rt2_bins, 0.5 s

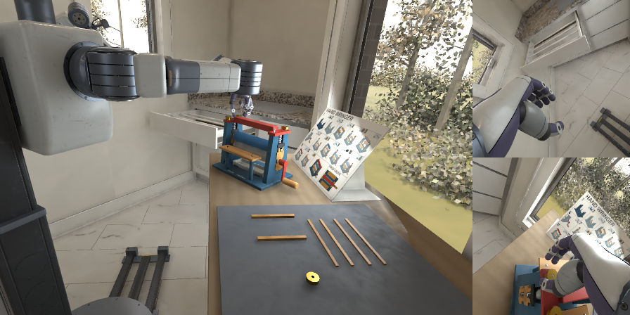R 682 -213 1058, 0 0 -100, 70 -71 0, 34, tips 14 21 125, 24 70 125, 6 70 125, -10 40 66, -21 39 59. L 470 350 1220, 0 0 -100, -98 -20 0, 42, tips 15 -18 125, 21 -75 125, 4 -76 125, -12 -76 122, -27 -78 109. Base. Camera -301 -706 1258, 83 43 -35, 47 -88 4

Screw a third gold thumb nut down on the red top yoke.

0 101 114 128 128 128 128 173 127 127 128 128 128 128 128 128 128 128 128 128 128 128 128 128 128 128 128 128 128 143 128 128 128 128 128 128 128 128 128 128 128 128 128 128 128 128 128 128
